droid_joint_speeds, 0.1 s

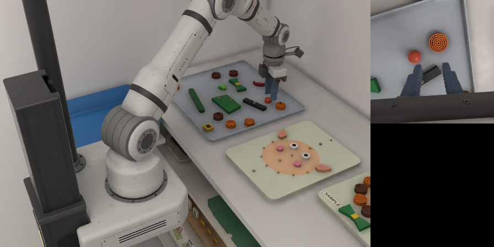R joints -21 47 83 0 50 31, 643 221 900, 0 -1 -100, -16 -99 1, 32. Torso joints 521. Base. Camera -240 -937 1808, 35 73 -58, 89 -45 -3

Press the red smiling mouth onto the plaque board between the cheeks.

[-0.28, 0.38, -0.79, -0.04, 0.39, 1.01, 0.71, 0.000, 0.000, 0.000, 0.00]
